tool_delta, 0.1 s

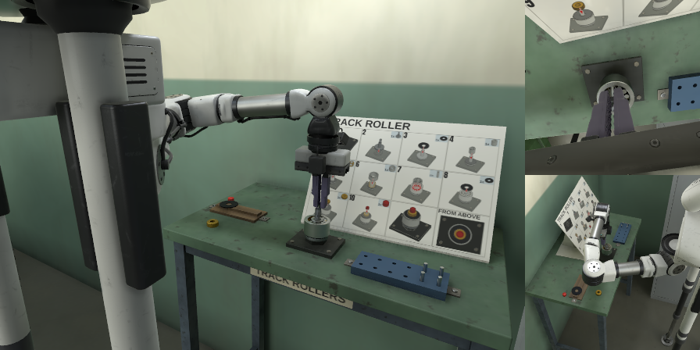R 131 287 749, 1 100 0, 89 0 -46, 6. Base. Camera 387, 0 29 96, 100 0 0

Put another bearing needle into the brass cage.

R500500506500500500495
